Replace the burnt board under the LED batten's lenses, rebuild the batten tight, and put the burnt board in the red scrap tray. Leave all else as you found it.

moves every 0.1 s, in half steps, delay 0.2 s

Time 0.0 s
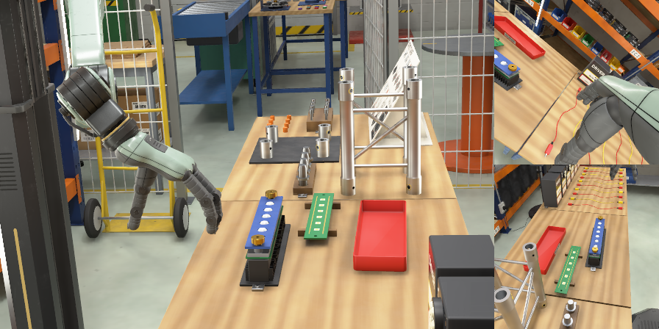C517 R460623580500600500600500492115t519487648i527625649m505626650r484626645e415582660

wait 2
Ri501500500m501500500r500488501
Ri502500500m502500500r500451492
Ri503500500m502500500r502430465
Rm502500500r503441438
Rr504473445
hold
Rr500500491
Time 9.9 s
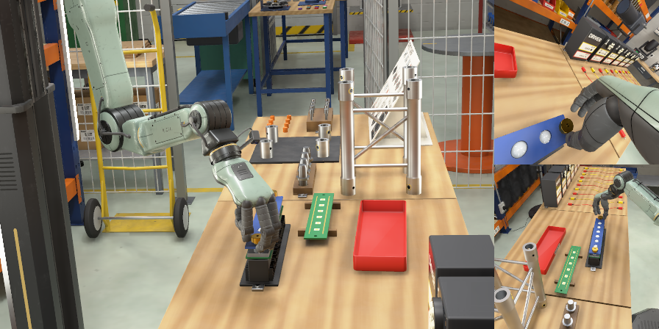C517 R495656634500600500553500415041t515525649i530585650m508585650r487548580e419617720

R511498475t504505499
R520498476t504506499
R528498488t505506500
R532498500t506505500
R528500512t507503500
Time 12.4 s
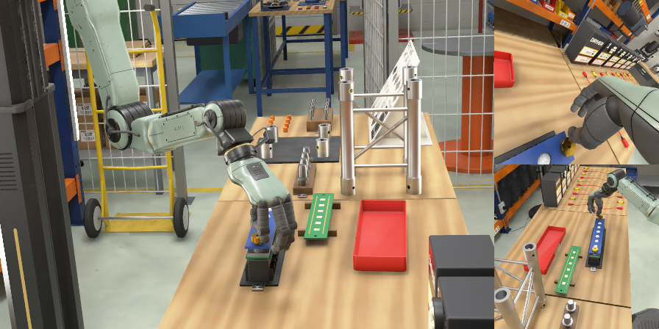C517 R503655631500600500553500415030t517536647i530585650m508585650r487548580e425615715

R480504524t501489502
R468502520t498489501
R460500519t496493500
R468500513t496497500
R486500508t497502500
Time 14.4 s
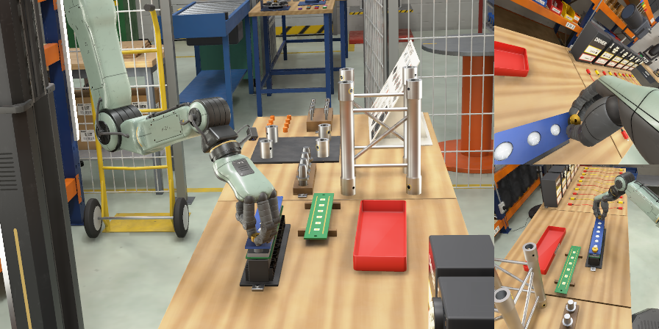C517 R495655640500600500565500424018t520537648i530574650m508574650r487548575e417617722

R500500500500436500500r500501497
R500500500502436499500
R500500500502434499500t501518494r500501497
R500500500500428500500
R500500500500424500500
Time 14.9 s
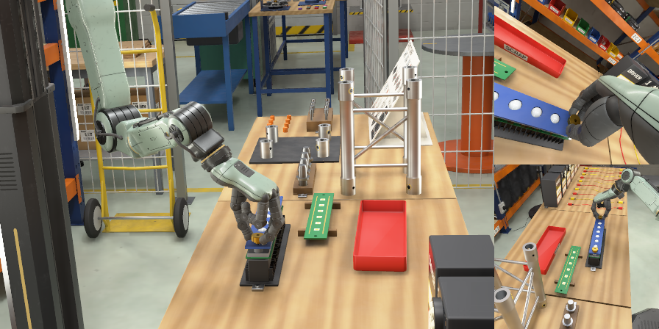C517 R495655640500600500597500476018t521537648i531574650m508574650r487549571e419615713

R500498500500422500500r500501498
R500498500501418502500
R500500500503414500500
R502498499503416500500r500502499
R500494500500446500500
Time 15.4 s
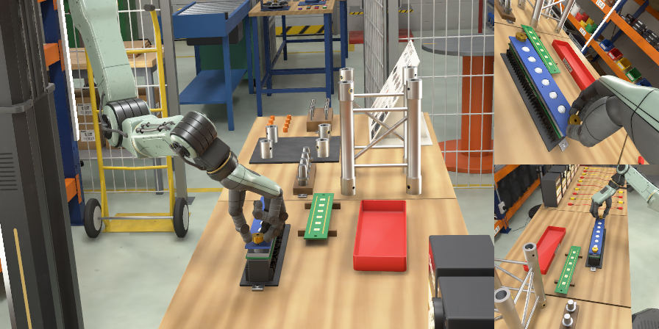C517 R495655640500600500586500550018t521537648i531573650m508573650r487550568e428606694

R500490500500480500500
R500484500
R497478500501504502500
R479476495501520502500
R459480487500536500500
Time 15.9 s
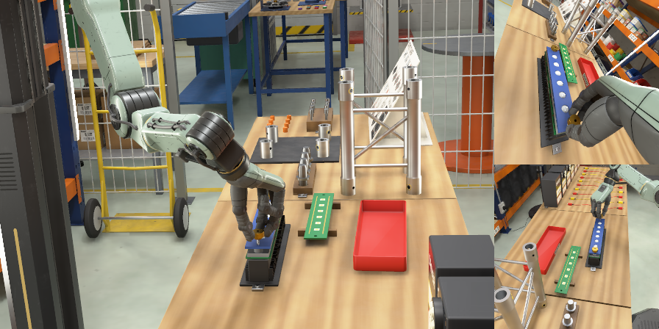C517 R495652639500600500572500569017t521537648i531573650m508573650r486552567e433601688

R440488481500552500500
R429496479500562500500
R423502478498566501500
R426506479498566501500t500518495
R434522480500560500500
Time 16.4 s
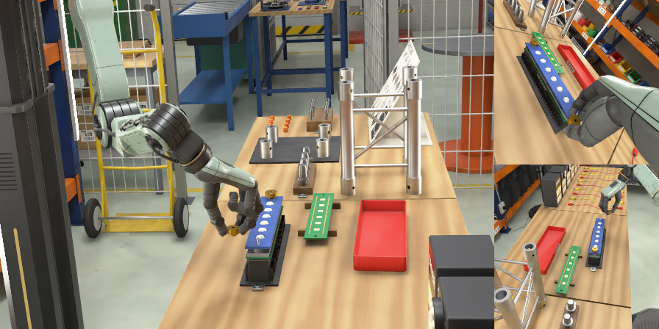C517 R479649634500600500596500527017t521537648i531573650m508573650r486552567e419610699

R444540483500550500500
R462552488498534501500
R481556494498516501500
R494554499
R500552500498502501500
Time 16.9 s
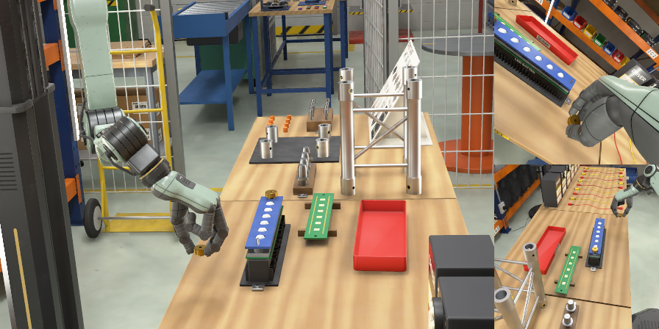C517 R466660630501600500599499487018t520537649i531573650m508573650r486552567e410616710

R500550500
R498548501
R498546501
R501542502
R501526502
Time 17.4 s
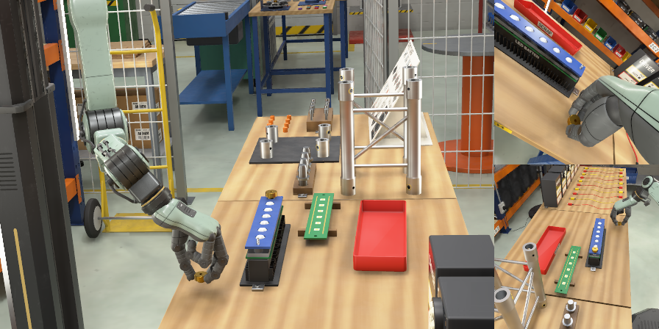C517 R466674630500600500599500486018t520537649i531573650m508573650r486552567e410616712

hold
hold
hold
hold
R500500500t500511497i499494498m500496498
R500502500t500501500i500499500m500499500
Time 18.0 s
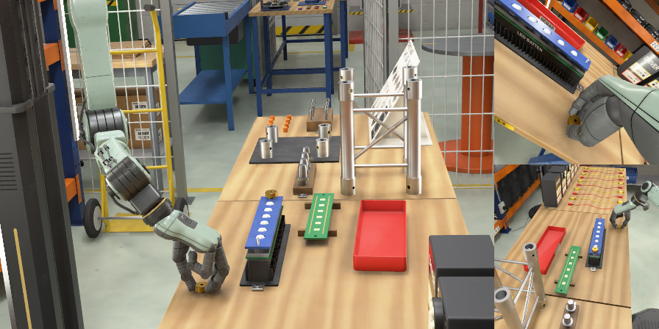C517 R466677630500600500599500486018t520537649i531573650m508573650r486552567e410616712

Rt500499500i500501500m500501500
R500500500
Rt500500499i500501500m500501500
R500494500t500499500i500501500m500501500
R500470500t500496500i500505500m500505500
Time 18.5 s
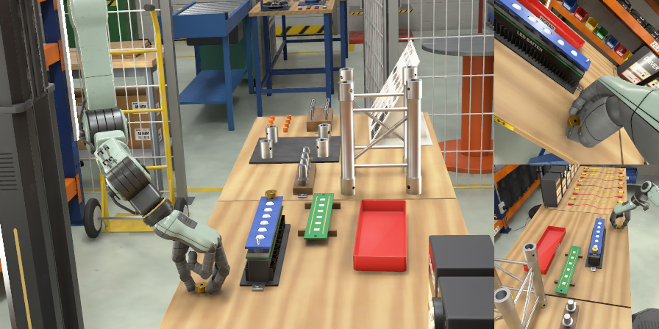C517 R466677630500600500599500486022t520534649i531575650m508575650r486552567e410616712

R500444500t500492500i499511499m500510499r500498505
R500426500i500509500m500509500r500496508
R502418503t499497500i500505500r500497509
R510418517r500499507
R519426538503504500500r500500505
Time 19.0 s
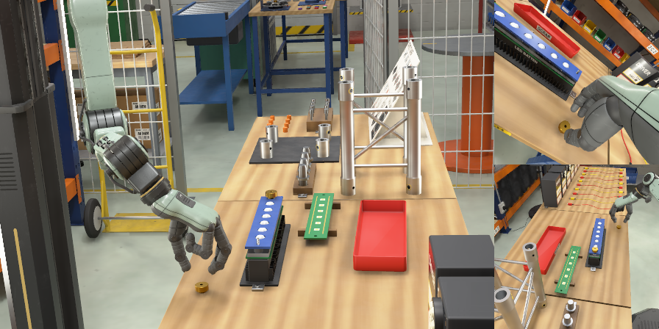C517 R466661631500600499599500486039t520527649i531585650m508585650r487548574e410616712

R532450563503508500500
R544476582500510500500
R549492593500512500500
R550498595502512499500
R549500593502512499500
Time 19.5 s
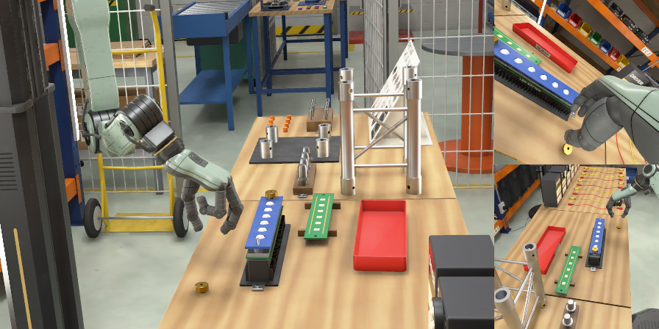C517 R475650648500600499598500478039t519527649i531585650m508585650r487548579e409619724

R546502592502512499500
R546500592500512500500
R549500593500512500500
R548500591502510499500
R547500590502510499500
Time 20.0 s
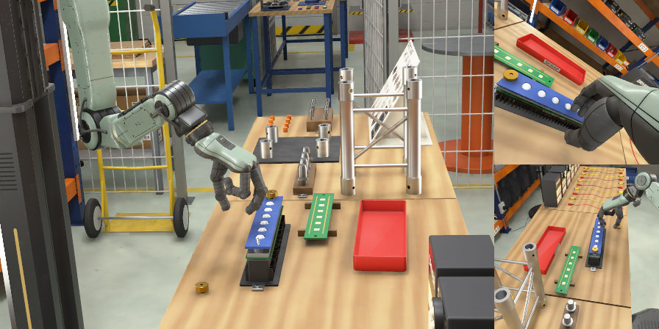C517 R488650674499600499594501467039t519527649i531585650m508585650r487548579e402620738

R544500586500512497500
R543500585500512497500
R543502585502510499500
R544504586502510499500
R534518564502508499500
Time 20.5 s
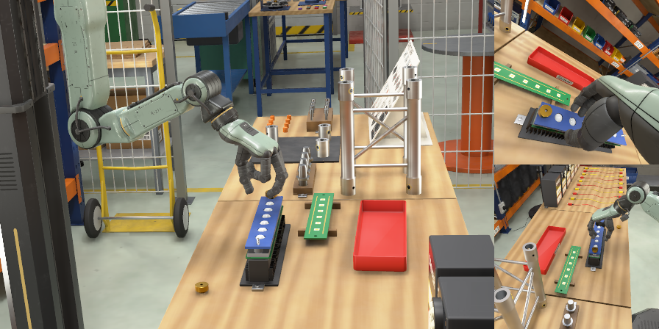C517 R500650698500600499590500457039t519527649i531585650m508585650r487548579e397620741

R518536532
R506532508
R500514500
hold
hold
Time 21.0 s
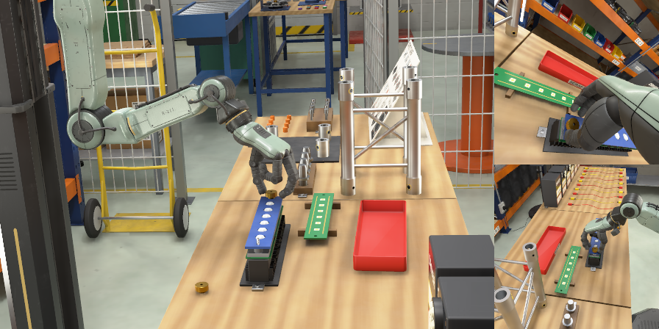C517 R505656707500600500588500453039t519527649i531585650m508585650r487548579e396620740

R502502482
R507502465
R516500464
R525498473t500504500
R530500486t502506500
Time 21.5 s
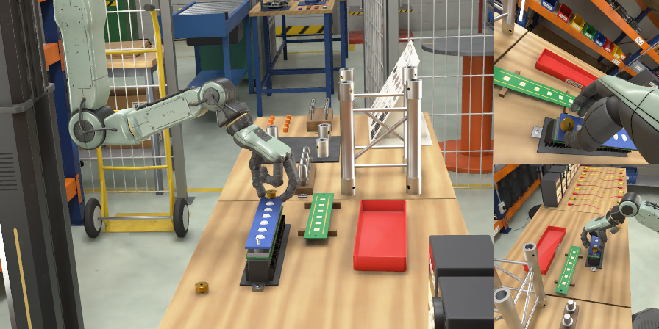C517 R507656702500600500589500454043t518523649i531585650m508585650r487548579e399620740

R533498498t503508499
R533498511t505508499
R528498522t508507499
R515502531t508503500
R500502534t507499501
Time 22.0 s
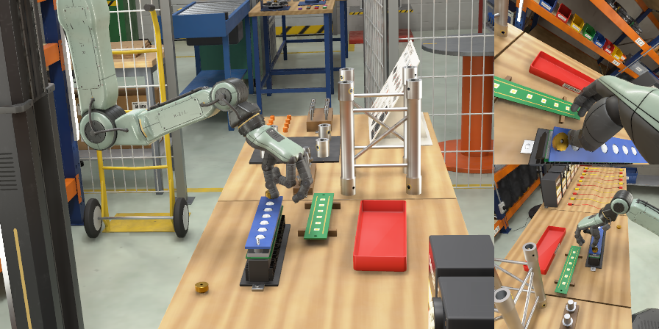C517 R514656702500600500589500454034t516532647i531585650m508585650r487548579e406620737

R486500529t505496501
R477502523t503493501
R471500511t500493501
R470500499t497492501
R474502487t495492501
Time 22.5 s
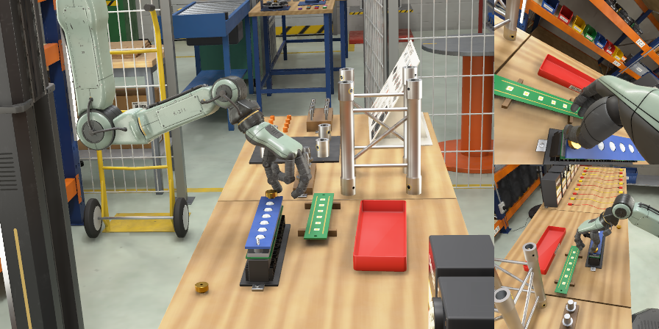C517 R511656708500600500589500453034t526532648i531585650m508585650r487548579e401620739

R478502476t493493501
R488500469t491497501
R503500466t491501500
R516498471t494505499
R524500483t498506499
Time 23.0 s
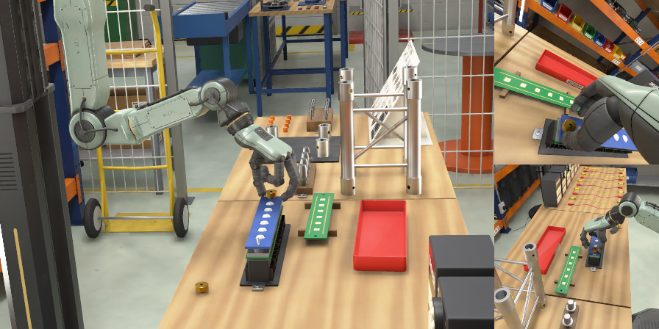C517 R507656703500600500588500453045t518521650i531585650m508585650r487548579e399620740

R530498494t501507499
R531498505t503506499
R527498517t506507500
R519500526t508505500
R504502534t509501501
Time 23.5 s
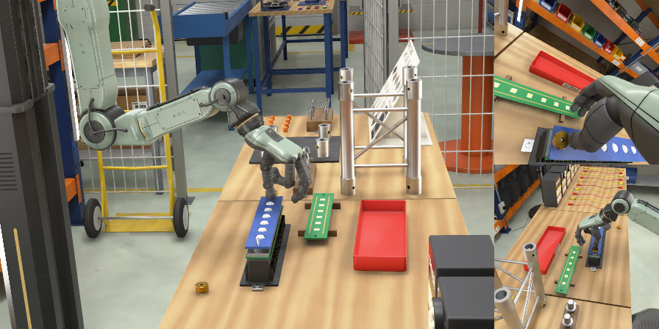C517 R514656701500600500589500454037t512530648i531585650m508585650r487548579e406620738

R493502535t508497501
R480502527t507494501
R470504516t504492501
R468502503t500490502
R470502492t497490502
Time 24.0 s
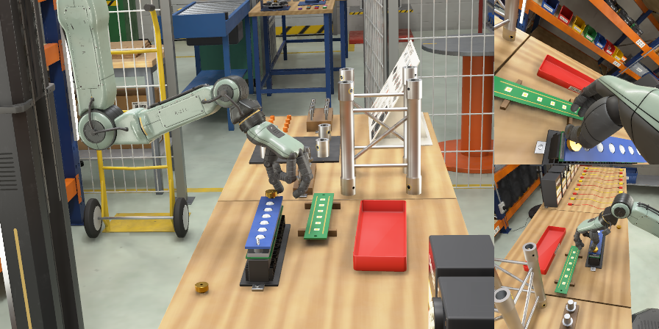C517 R513656708500600500589500454031t524535647i531585650m508585650r487548579e404620738

R474502481t495491501
R483502473t492495500
R497502468t491500500
R510500469t492504499
R521500478t494507499
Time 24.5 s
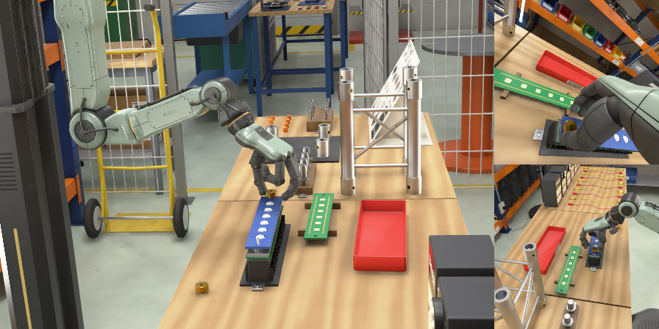C517 R507656704500600500588500453047t522519650i531585650m508585650r487548579e399620740

R529500489t497509499
R530498501t501510499
R528498512t504510499
R522498524t508508500
R512500531t509504500
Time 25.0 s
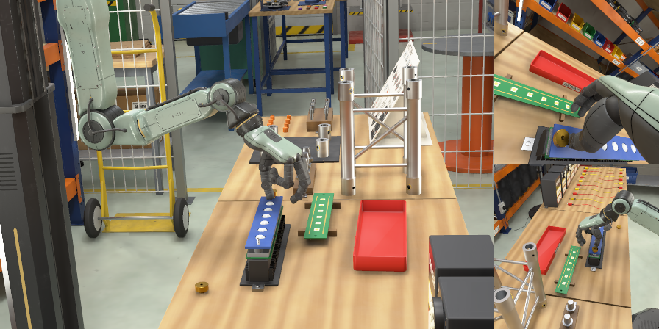C517 R513656701500600500589500454038t511528648i531585650m508585650r487548579e405620738

R497502534t510499501
R485504530t508495501
R473504521t505493502
R468502510t502491502
R468502496t498490502
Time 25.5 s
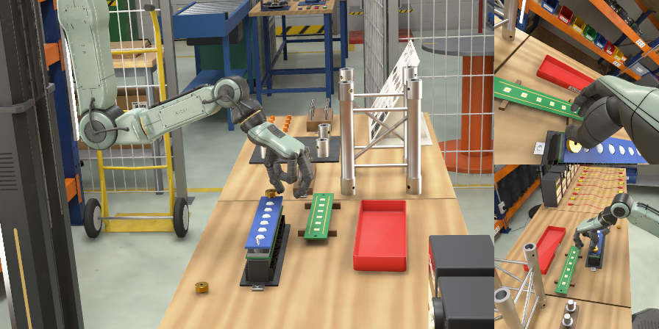C517 R512656708500600500589500454031t525535647i531585650m508585650r487548579e403620739

R471502484t496490501
R481502474t493493501
R491502470t491497500
R497500478t491502499
Rt493506499
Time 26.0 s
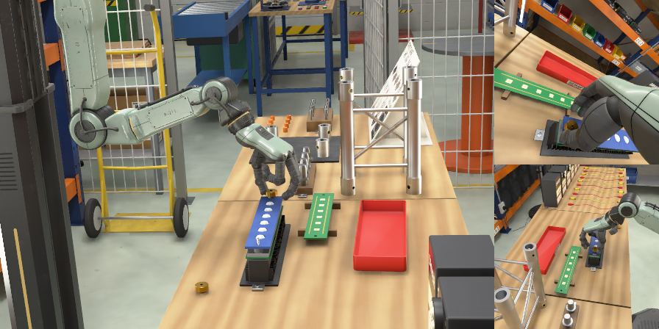C517 R507656705500600500588500453046t524521650i531585650m508585650r487548579e398620740

Rt497507499
Rt499506499
Rt501506499
hold
R507500495t503505500
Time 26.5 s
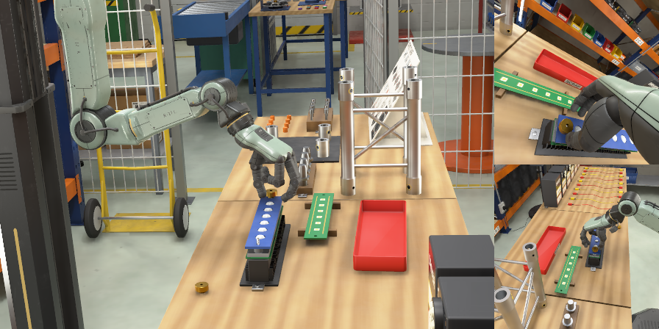C517 R506656703500600500589500453041t515525648i531585650m508585650r487548579e399620740

R514498485t504505500
R523496484t505506500
R529498489
R530498501t506508499
R528500512t508506499
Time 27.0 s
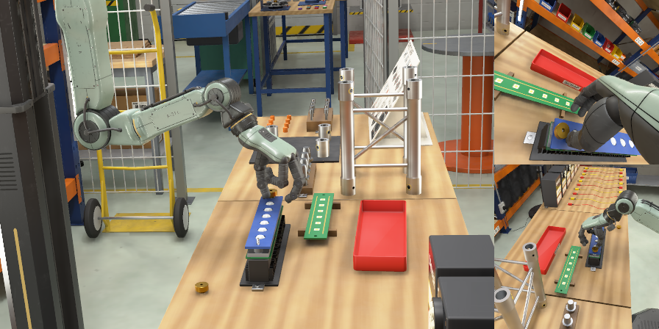C517 R510656700500600500589500454040t515526649i531585650m508585650r487548579e403620738

R522500524t508503500
R510502532t507499501
R498502531t505496501
R486502525t503494501
R478500518t500494501
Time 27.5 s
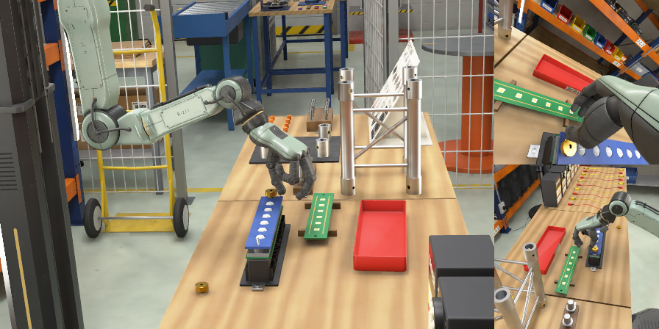C517 R514655706500600500589500454033t523533648i531585650m508585650r487548579e405620738

R473500510t498493501
R473500500t496495501
R474502487t495495501
R479500478t493496500
R488500469t492499500
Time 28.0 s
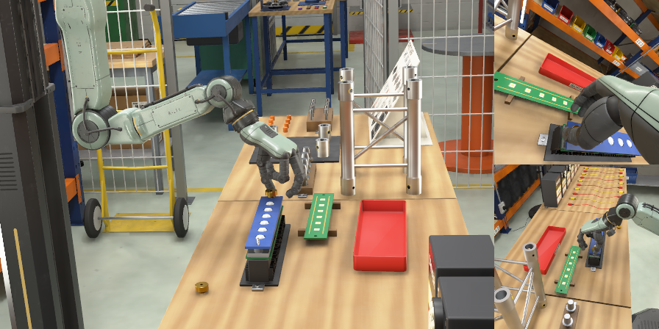C517 R509655708500600500589500453038t526528649i531585650m508585650r487548579e400620739

R501500467t492502499
R514500471t494505499
R522500479t497507499
R529498489t500508499
R530498501t503506499
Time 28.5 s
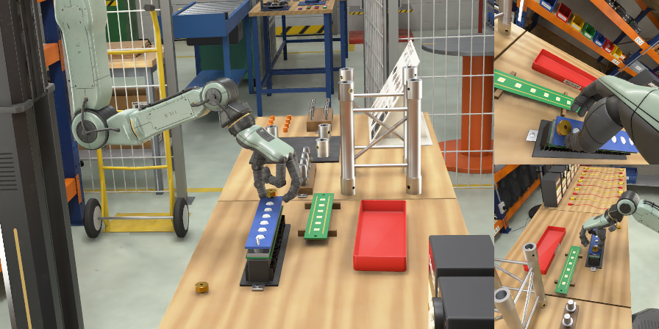C517 R508656701500600500589500453043t514524649i531585650m508585650r487548579e401620739

R528498512t506507499
R522498521t508505500
R512502531t509502501
R500502532t509498501
R486502529t507494502
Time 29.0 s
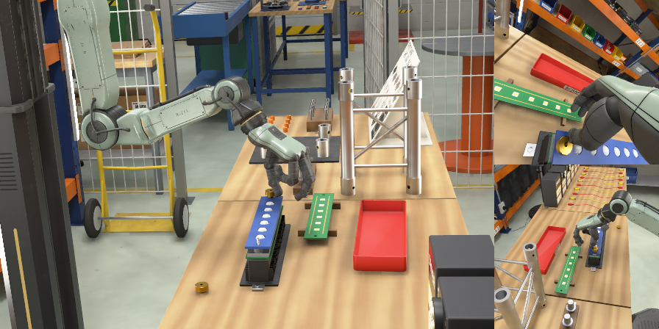C517 R515655704500600500589500454031t516535647i531585650m508585650r487548579e406620738

R478502521t504492502
R471504511t501491502
R464502501t498492501
R454502498t496493501
R462500495t494495500
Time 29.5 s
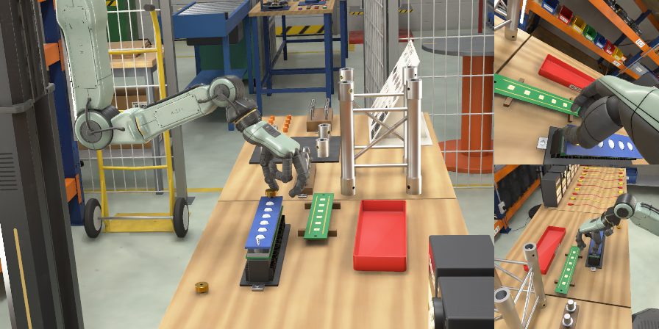C517 R509656709500600500589500453037t526529649i531585650m508585650r487548579e399620740

Rt496500500
R497500500t498502499
hold
R500500500t500502500
R503500490
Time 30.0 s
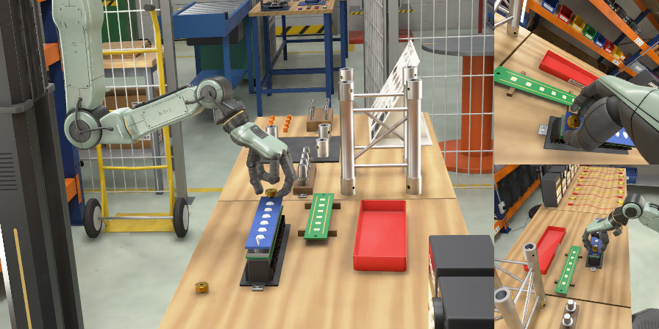C517 R504656708500600500589500453040t520526649i531585650m508585650r487548579e395620741

R511500470
R518500463
R522500469
R528498480t500504499
R530500491t501507499
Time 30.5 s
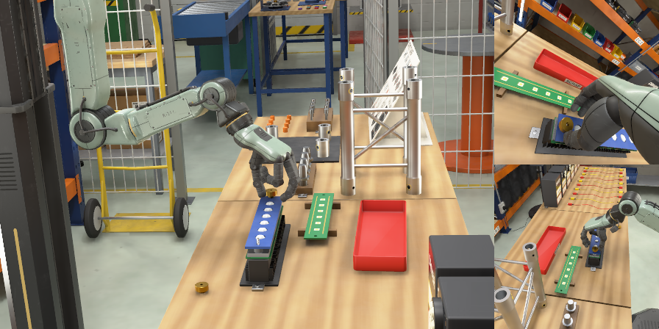C517 R507656702500600500589500454044t518522650i531585650m508585650r487548579e400620739

R531500502t503508499
R529500514t506508499
R522498524t508507499
R512500534t509503500
R499502533t506498501
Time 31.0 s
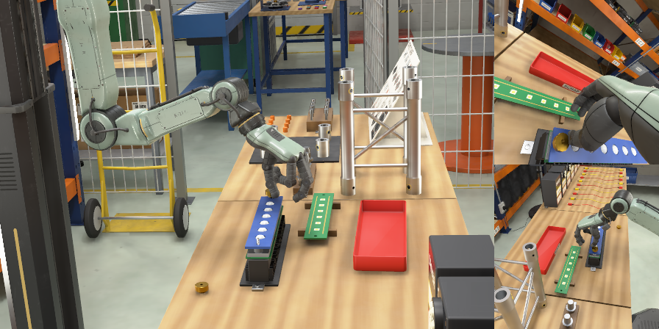C517 R514655702500600500589500454032t518534647i531585650m508585650r487548579e406620737

R485502528t503495501
R477502519t500494501
R473502510t498494501
R468500503t497494501
R459500497t495495501
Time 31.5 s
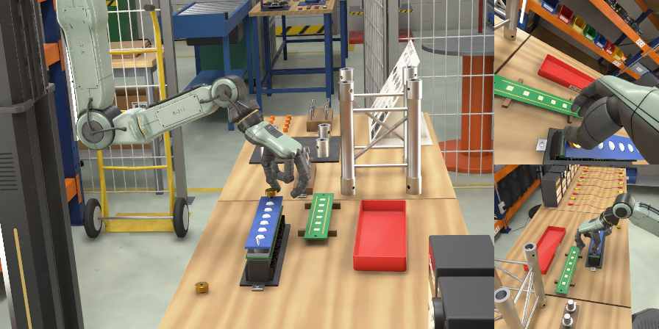C517 R511656708500600500589500453036t525530648i531585650m508585650r487548579e401620739

R464500494t494497501
R480500497t497500500
Rt499502500
R503500500
hold
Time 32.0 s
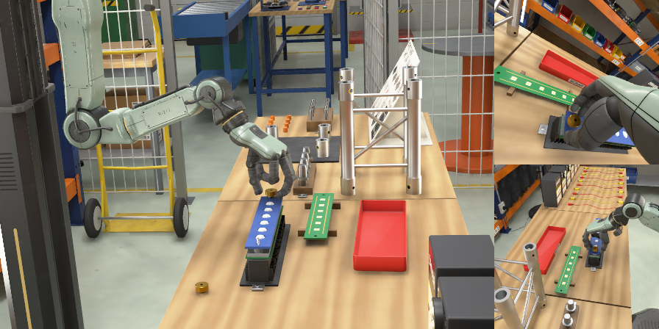C517 R504656708500600500588500453040t519526649i531585650m508585650r487548579e395620741

hold
Rt500503500i500497500m500498500
Rt500507500i500494500m500495500
Rt500510500i500491500m500491500
Ri500493500m500490500
